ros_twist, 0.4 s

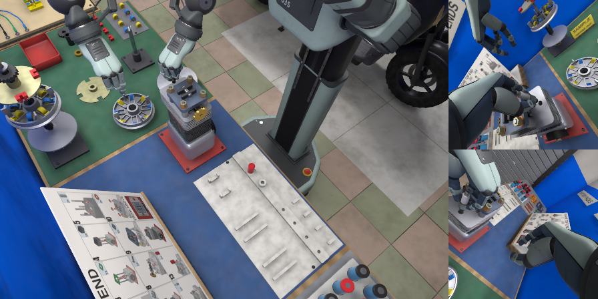R 613 -76 296, 0 0 -100, 0 100 0, 11, tips 13 23 104, 12 57 107, 5 37 62, -8 33 55. L 475 -62 252, 0 0 -100, -97 -25 0, 4, tips 15 -28 104, 15 -51 105, 6 -38 53, -8 -36 47. Base. Camera 723 452 880, -31 -37 -88, -80 59 4

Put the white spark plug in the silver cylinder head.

right_twist: {linear: {x: 0.000, y: 0.001, z: 0.000}, angular: {x: 0.00, y: 0.00, z: 0.00}}
right_gripper: {position: 0.012}
right_thumb: {thumb_x: 0.000, thumb_y: 0.000, thumb_z: 0.000}
right_index: {index_x: 0.000, index_y: 0.000, index_z: 0.000}
right_middle: {middle_x: 0.000, middle_y: 0.000, middle_z: 0.000}
right_ring: {ring_x: 0.000, ring_y: 0.000, ring_z: 0.000}
left_twist: {linear: {x: -0.006, y: 0.004, z: -0.026}, angular: {x: -0.07, y: 0.01, z: -0.02}}
left_gripper: {position: 0.000}
left_thumb: {thumb_x: 0.000, thumb_y: 0.000, thumb_z: 0.000}
left_index: {index_x: 0.000, index_y: 0.000, index_z: 0.000}
left_middle: {middle_x: 0.000, middle_y: 0.000, middle_z: 0.000}
left_ring: {ring_x: 0.000, ring_y: 0.000, ring_z: 0.000}
cmd_vel: {linear: {x: 0.000, y: 0.000}, angular: {z: 0.000}}
